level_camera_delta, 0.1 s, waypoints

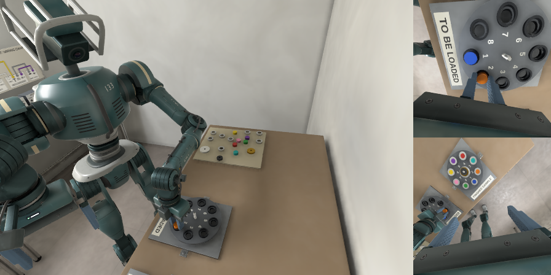R -318 377 229, 0 100 0, -78 0 -62, 110. L -155 630 426, 0 100 0, 82 0 -57, 24. Base. Camera 1542, -5 56 82, 100 9 0

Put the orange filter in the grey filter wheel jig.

R500500500 L500500500499500500510 B500500500
